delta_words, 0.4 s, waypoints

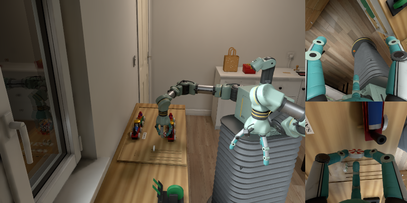R 66 831 1402, 1 100 1, 74 -1 -67, 32, tips 0 -28 146, 23 14 146, -15 9 143. L 406 566 835, 0 100 0, -96 0 29, 142, tips 0 82 147, 71 -41 147, -71 -41 147. Base. Camera 1697, 0 39 92, 100 0 0

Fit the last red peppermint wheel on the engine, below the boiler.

R left 4 up 3 away 32 tipaway 1 cw 39 tipright 3 close 15t500508498i492491496m501500500 L right 0 tipaway 0 B500500500
